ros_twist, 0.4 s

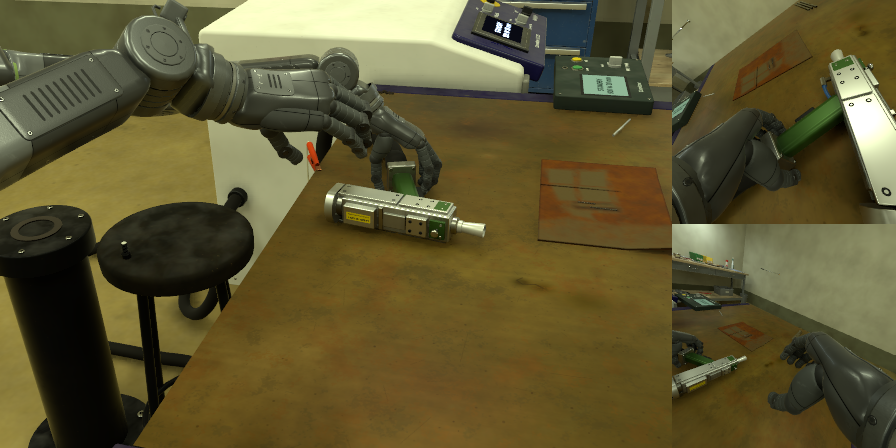R 614 188 254, 18 50 -85, 89 28 36, 55, tips 15 11 124, 21 82 125, 4 82 125, -12 82 121, -28 84 110. L 637 567 15, 3 -10 -99, -98 -19 -1, 62, tips 15 -10 124, 21 -83 125, 4 -90 125, -13 -81 122, -27 -83 109. Camera 827 -523 572, -24 84 -50, 97 26 -3

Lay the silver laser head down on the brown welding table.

right_twist: {linear: {x: 0.001, y: 0.000, z: -0.001}, angular: {x: 0.00, y: 0.00, z: 0.00}}
right_gripper: {position: 0.056}
right_thumb: {thumb_x: 0.000, thumb_y: 0.000, thumb_z: 0.000}
right_index: {index_x: 0.000, index_y: 0.000, index_z: 0.000}
right_middle: {middle_x: 0.000, middle_y: 0.000, middle_z: 0.000}
right_ring: {ring_x: 0.000, ring_y: 0.000, ring_z: 0.000}
right_little: {little_x: 0.000, little_y: 0.000, little_z: 0.000}
left_twist: {linear: {x: -0.001, y: 0.000, z: 0.084}, angular: {x: 0.00, y: 0.00, z: 0.00}}
left_gripper: {position: 0.083}
left_thumb: {thumb_x: 0.000, thumb_y: 0.027, thumb_z: 0.000}
left_index: {index_x: 0.000, index_y: -0.028, index_z: 0.000}
left_middle: {middle_x: -0.001, middle_y: -0.018, middle_z: 0.000}
left_ring: {ring_x: 0.000, ring_y: -0.028, ring_z: 0.000}
left_little: {little_x: -0.001, little_y: -0.028, little_z: -0.006}
